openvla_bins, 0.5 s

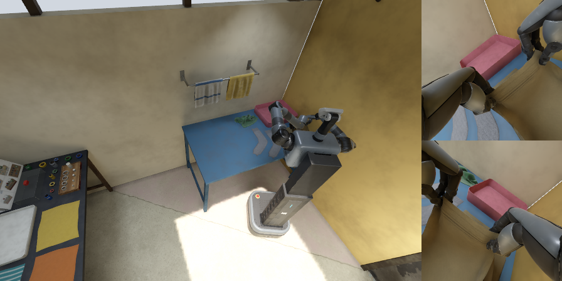R 970 -168 1890, -15 74 66, -50 -63 59, 2, tips 12 37 123, 24 52 125, 6 57 127, -13 47 121. L 834 -129 1848, 11 68 73, 20 70 -69, 0, tips 14 -42 122, 24 -52 125, 6 -54 127, -13 -48 121. Base. Camera 1469, 5 -66 -75

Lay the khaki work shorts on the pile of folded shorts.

123 128 148 125 129 127 1 128 128 128 128 128 128 128 128 128 128 128 128 123 128 148 125 129 127 0 128 128 128 128 128 128 128 128 128 128 128 128 128 128 128
